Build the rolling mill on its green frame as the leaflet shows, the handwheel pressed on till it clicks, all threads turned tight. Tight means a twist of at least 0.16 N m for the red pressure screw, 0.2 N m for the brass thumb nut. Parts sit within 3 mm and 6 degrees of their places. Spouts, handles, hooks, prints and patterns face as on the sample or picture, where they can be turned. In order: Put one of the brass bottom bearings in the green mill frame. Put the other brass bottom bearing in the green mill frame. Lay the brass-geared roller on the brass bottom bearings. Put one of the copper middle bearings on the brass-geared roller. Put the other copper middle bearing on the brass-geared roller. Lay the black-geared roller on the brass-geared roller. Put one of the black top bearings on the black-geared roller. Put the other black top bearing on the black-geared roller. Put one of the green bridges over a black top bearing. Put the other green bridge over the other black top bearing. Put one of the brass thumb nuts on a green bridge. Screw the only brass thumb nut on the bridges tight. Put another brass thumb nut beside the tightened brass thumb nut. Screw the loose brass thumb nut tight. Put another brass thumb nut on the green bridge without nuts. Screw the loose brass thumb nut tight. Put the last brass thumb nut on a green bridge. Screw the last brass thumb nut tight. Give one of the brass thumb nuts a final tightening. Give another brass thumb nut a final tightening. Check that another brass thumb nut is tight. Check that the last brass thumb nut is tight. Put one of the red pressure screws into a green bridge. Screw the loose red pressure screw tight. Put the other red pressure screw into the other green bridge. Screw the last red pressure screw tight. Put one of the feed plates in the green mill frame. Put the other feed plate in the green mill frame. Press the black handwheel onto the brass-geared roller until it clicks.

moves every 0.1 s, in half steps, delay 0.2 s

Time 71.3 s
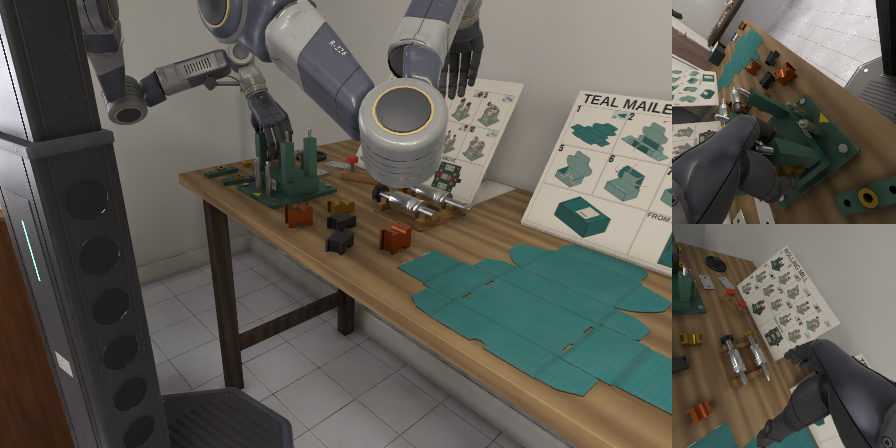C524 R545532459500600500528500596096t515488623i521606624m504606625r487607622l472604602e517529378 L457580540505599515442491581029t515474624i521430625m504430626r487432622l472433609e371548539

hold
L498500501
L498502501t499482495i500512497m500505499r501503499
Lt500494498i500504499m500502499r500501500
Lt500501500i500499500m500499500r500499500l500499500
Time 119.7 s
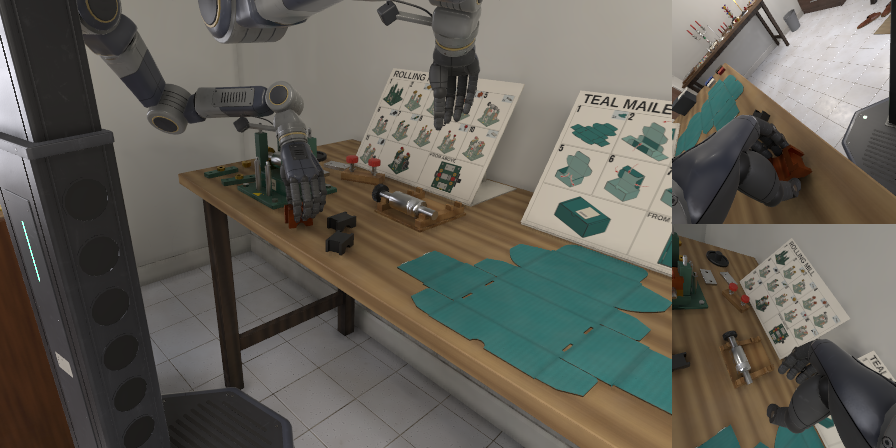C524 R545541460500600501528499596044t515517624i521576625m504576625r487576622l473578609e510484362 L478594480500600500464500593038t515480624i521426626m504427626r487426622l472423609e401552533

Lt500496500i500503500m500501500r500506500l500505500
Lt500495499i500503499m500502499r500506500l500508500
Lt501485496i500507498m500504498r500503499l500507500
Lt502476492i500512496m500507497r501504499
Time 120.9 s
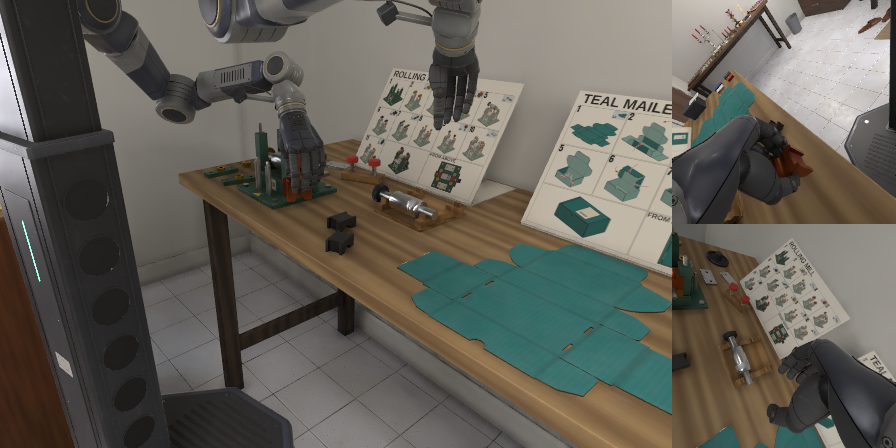C524 R545541460500600501528499596044t515517624i521576625m504576625r487576621l473578609e510484362 L478576481500600500464500593028t516476624i521432625m504433626r487434622l472436609e405545538

L476414561500492500500e484464532
L472428575500492500500e472468531
L469440584500490500500e463474530
L468448589500490500500e458478527
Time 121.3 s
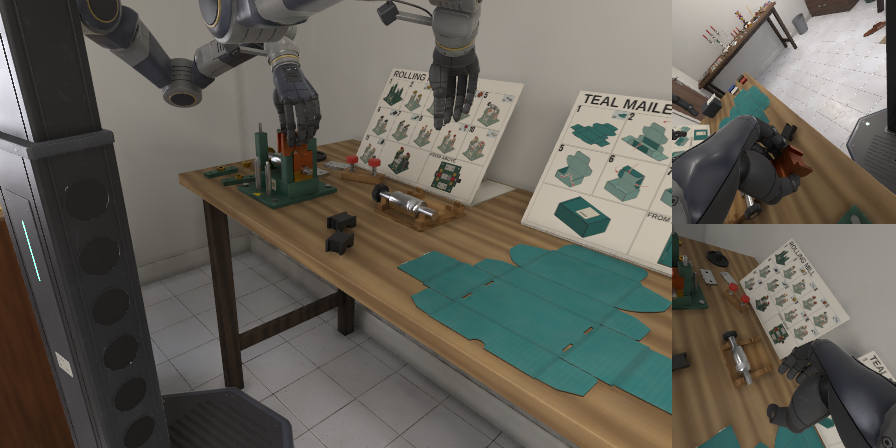C524 R545541460500600501528499596044t515517624i521576625m504576625r487576622l473578609e509484362 L475555490500600500460500592028t516476624i520432625m504433626r487434622l472436609e405537545

L467452591500490500500t499475492e459478523
L465454594501488502500e460476520
L465458594502488501500e462472520
L465462594502490499500e460472518
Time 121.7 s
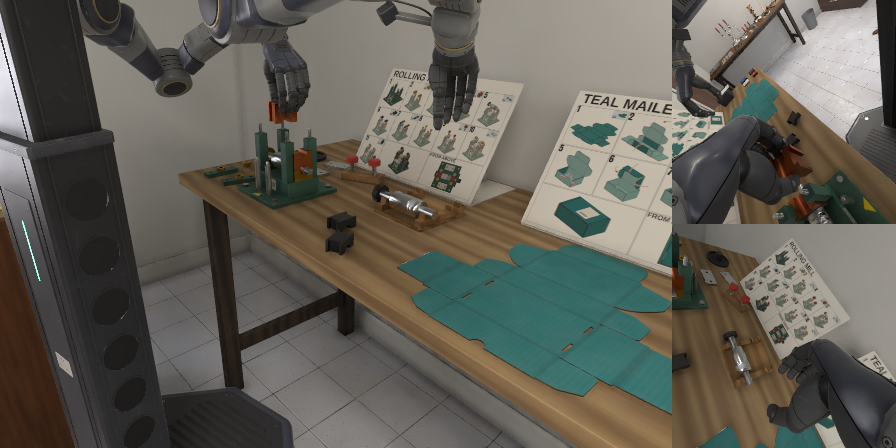C524 R545541460500600501528499596044t515517624i521576625m504576625r487576621l473578609e509484362 L468542512500600499452501588028t516476624i520432625m504433626r487434622l472436609e394531552

L467480593500490500500e449466519
L468514589501488502500e445482510
L473548571500490500500e454514493
L483578541500496500500e469538480
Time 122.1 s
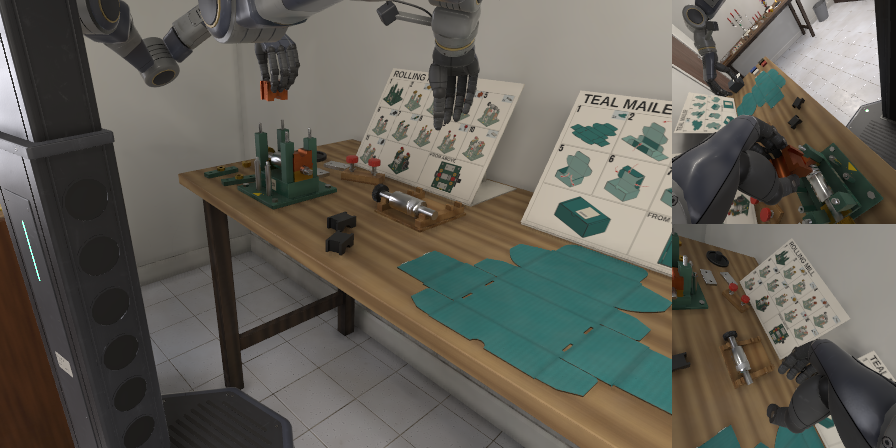C524 R545541460500600501528499596044t515517624i521576625m504576625r487576622l473578609e509485362 L461537533500600500445500583028t516476624i520432625m504433626r487434622l472436609e383526555

L492580517e483540478
L497564503e488532481
L498536499e492518488
L498512499e497506497
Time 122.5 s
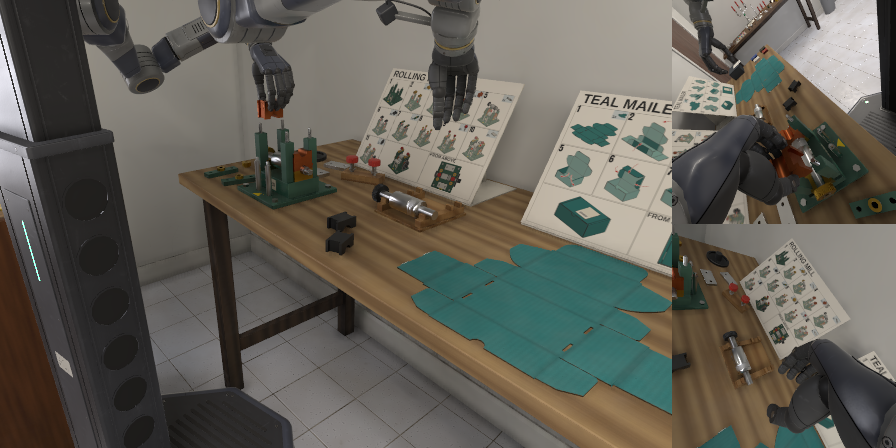C524 R545541460500600501528499596044t515517624i521576625m504576625r487576622l473578609e509484362 L458553542500600499442500581028t516476624i520432625m504433626r487434622l472436609e378534551

L498500499
hold
hold
L499496496503498497500
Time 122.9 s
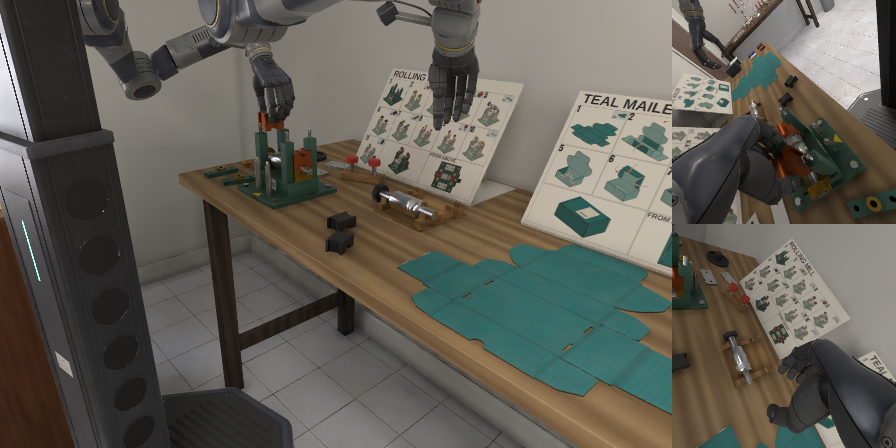C524 R545541460500600501528499596044t515517624i521576625m504576625r487576622l473578609e509485362 L458557542500600500442500581028t516476624i520432625m504433626r487434622l472436609e377535550

L501498496
L499504496
L498508499502500499500t498475492r501505498
L498510499
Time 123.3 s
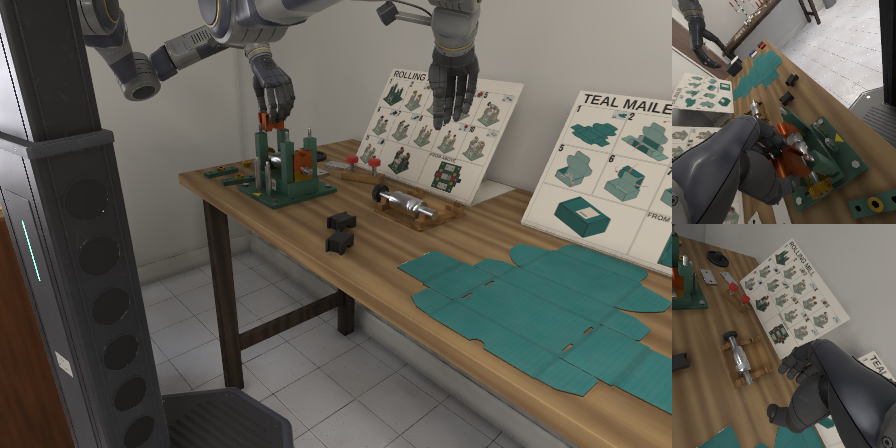C524 R545541460500600501528499596044t515517624i521576625m504576625r487576622l473578609e509485362 L459557541501600501441500581028t516476624i520432625m504433626r487434622l472436609e377535550

L498508499
L498504499
Lr500504499
hold
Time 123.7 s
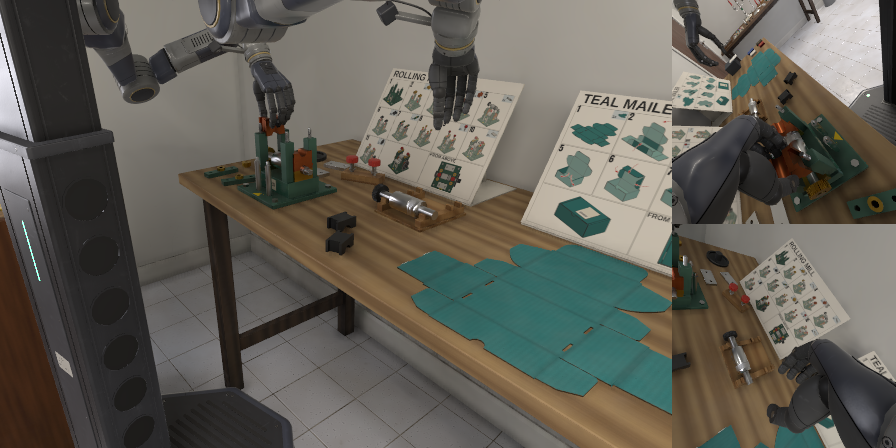C524 R545541460500600501528499596044t515517624i521576625m504576625r487576622l473578609e509485362 L459560541501600502441499581028t515476624i520432625m504432626r488433622l472436609e376537549

hold
L498498499
L496502501498500501500
L496516501
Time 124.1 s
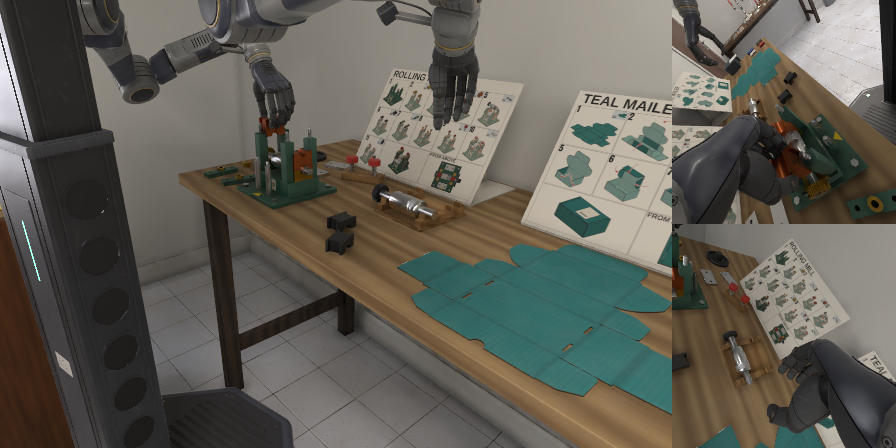C524 R545541460500600501528499596044t515517624i521576625m504576625r487576621l473578609e509485362 L459560541501600502441499581028t515476624i520432625m504432626r487433622l472436609e376537549

L498532499
L498544499
L498546499
L498542499
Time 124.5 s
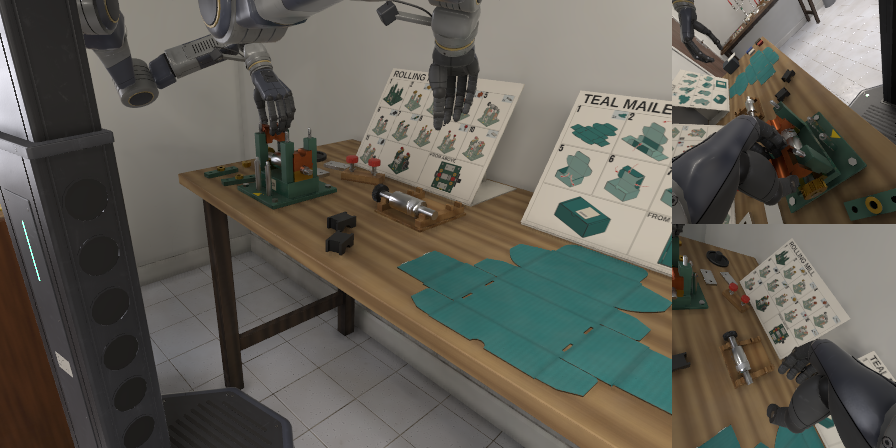C524 R545541460500600501528499596044t515517624i521576625m504576625r487576622l473578609e509485362 L458567541501600501441500581028t514476624i520432625m504432626r487433622l472436609e376540546

L498534499e493510492
L498518499
hold
hold
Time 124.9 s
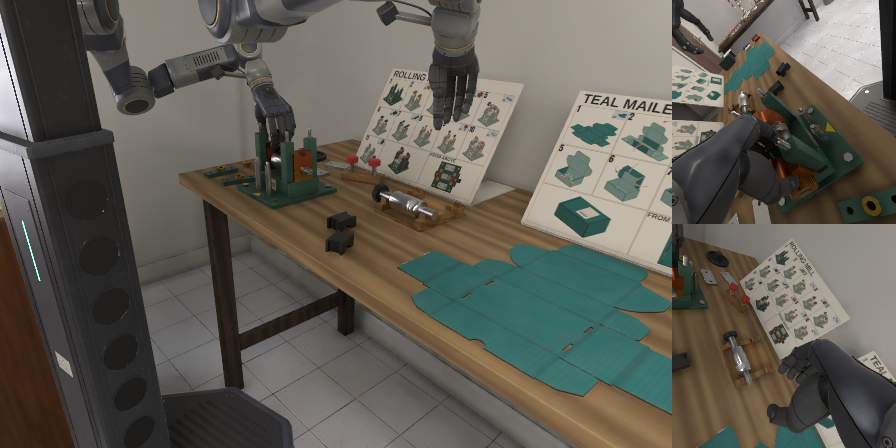C524 R545541460500600501528499596044t515517624i521576625m504576625r487576622l473578609e509485362 L458574541501600501441500581028t514476624i520432625m504432626r487433622l472436609e375543544

L498500501t500487497i500507499m500504499r500503499
Lt500499500i500500501m500500501r500501500
Lt500502500i500499500m500498500r500498500l500498500
Lt499503500i500498500m500497500r500497500l500497500
Lt500503500i500496499m500495500r500496500l500495500
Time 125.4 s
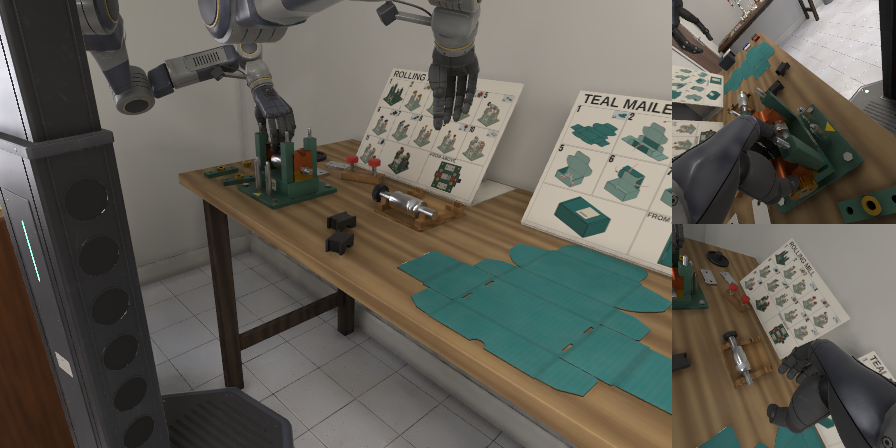C524 R545541460500600501528499596044t515517624i521576625m504576625r487576622l473578609e509485362 L458574541501600501441500581030t515476624i520431626m504432626r487433622l472436609e375542544

Lt500506500i500494500m500492500r500492500l500490500
Lm500492500l500488500
Lt500505500m500493500
hold
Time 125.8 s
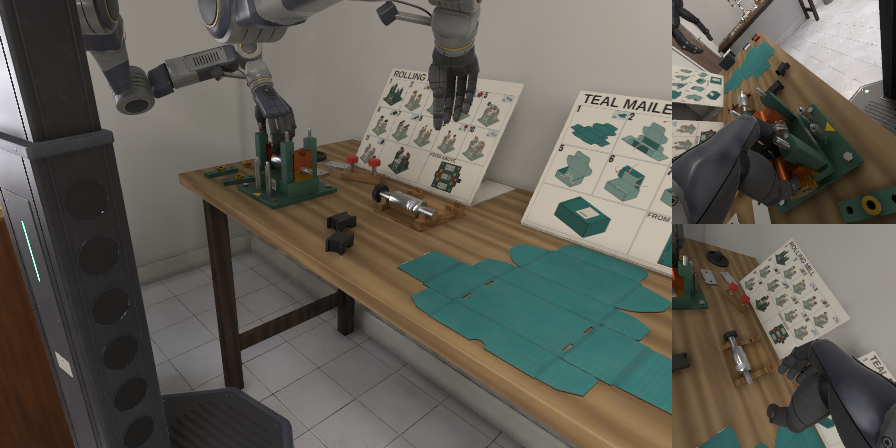C524 R545541460500600501528499596044t515517624i521576625m504576625r487576622l473578609e510485362 L458574541501600501441500581037t515480624i520427625m504428625r487427622l472430610e375543544

hold
L498490499i501500500
L498470499t500499500m500499500
L498448499t500498500m500502500
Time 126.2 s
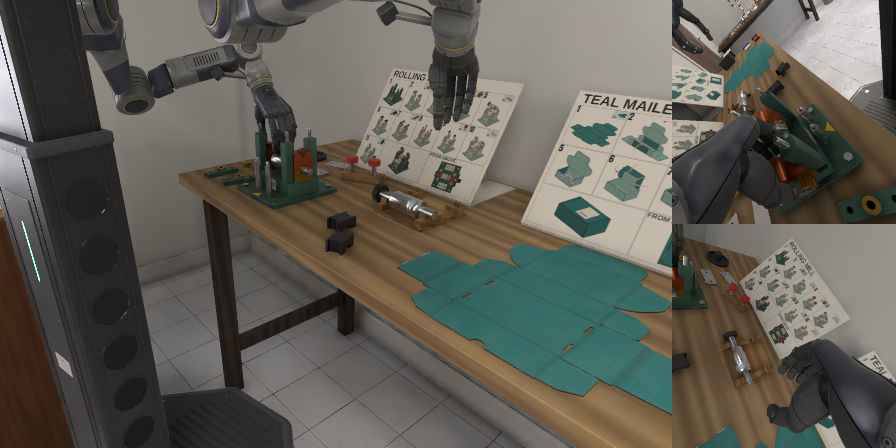C524 R545541460500600501528499596044t515517624i521576625m504576625r487576622l473578609e509485362 L458574541501600501441500581046t515484624i520424626m504422625r487423622l472421609e375542545

L498432499m500503500
L499432498
L498442501e506470521
L498462499
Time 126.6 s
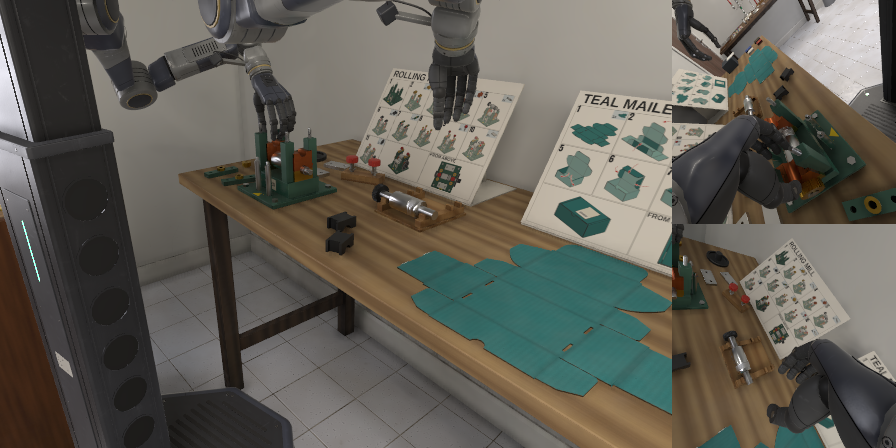C524 R545541460500600501528499596044t515517624i521576625m504576625r487576622l473578609e509485362 L458563541501600501441500581044t515483624i521424626m504423625r487423622l472421609e377538548

L498482499
hold
hold
hold
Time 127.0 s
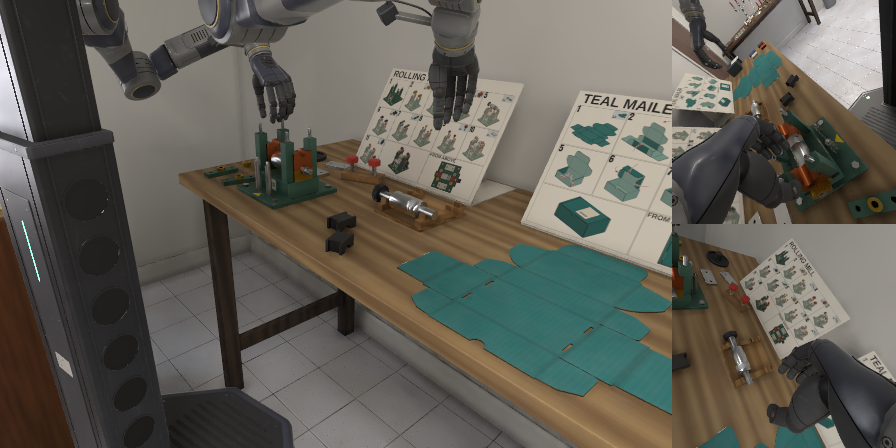C524 R545541460500600501528499596044t515517624i521576625m504576625r487576621l473578609e509485362 L458556541501600501441500581043t515483624i521424626m504424625r487423622l472421609e377535550

hold
R495512510500506500500t500496500i500505500m500504500r500504500l500505500 L490486503500494500500
R490530524500512500500t500493500i500508500m500507500r500507500 L478470509500484500500
R487550539498522499500l500504500 L452466521500468500500
R484566551498530499500l500504500 L426468530499454498500
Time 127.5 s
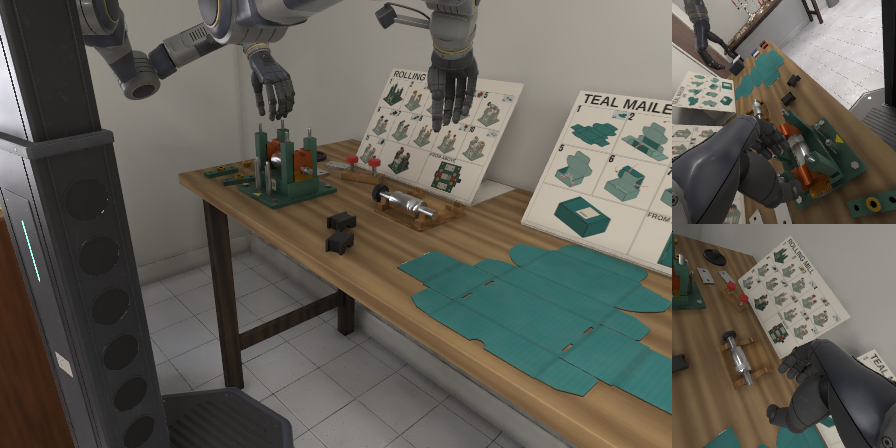C524 R545543461500600501531500595048t515515624i521578626m504578625r487579622l473581609e510484363 L457554542501600501438500579043t515483624i521424626m504424625r487423622l472421609e377534550

R478574559500532500500 L410474535499444498500e411516462
R476576561502534499500r500501500e572562566 L406480536500438500500
R480576560501536498500 L407484538498438501500
R483576561501536498500 L409488537498438501500
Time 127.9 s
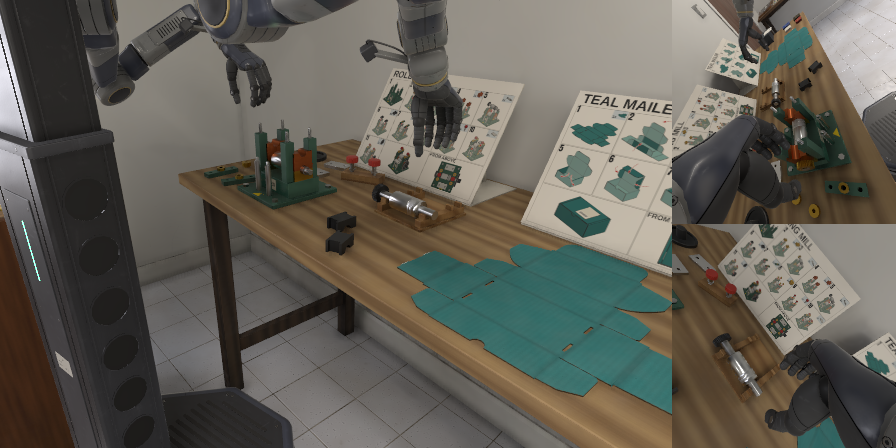C524 R541560475499600499553501585058t515510624i521583625m504583625r487583621l473586609e526486377 L439547550501600501411500546043t515483624i521424626m504424625r487423622l472421609e357538543

R485574561502536499500 L409488537501438502500
R485570555500532500500 L407488538501440502500e447510441
R487554541499526498500 L405486539498440501500e452506443
R490538528499518498500 L406488536498438501500e461506447
